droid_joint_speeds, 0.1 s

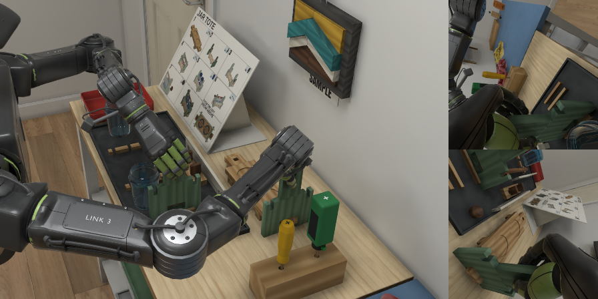R joints 81 31 -71 65 105 -64 -88, 639 -117 144, 50 9 -86, -24 97 -4, 10, tips 15 31 124, 21 57 126, 4 56 125, -12 54 123, -26 53 109. L joints 79 36 -76 131 56 -67 1, 403 2 149, 50 4 -86, -8 100 0, 36, tips 15 -21 125, 21 -72 126, 4 -73 125, -12 -73 122, -28 -75 109. Torso joints 379. Base. Camera 167 -993 916, 28 77 -57, 94 -33 2

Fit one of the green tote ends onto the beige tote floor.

[0.05, -0.06, -0.16, 0.08, 0.02, 0.15, 0.13, 1.00, 0.009, 0.007, -0.001, 0.007, 0.004, 0.009, 0.000, 0.000, 0.000, 0.000, 0.000, 0.000, -0.016, -0.001, -0.007, -0.02, 0.00, -0.01, 0.00, -0.02, 0.01, 0.00, 0.63, 0.000, 0.000, 0.000, 0.000, 0.000, 0.000, 0.000, 0.000, 0.000, 0.000, 0.000, 0.000, 0.000, 0.000, 0.000, 0.008, 0.000, 0.000, 0.00]
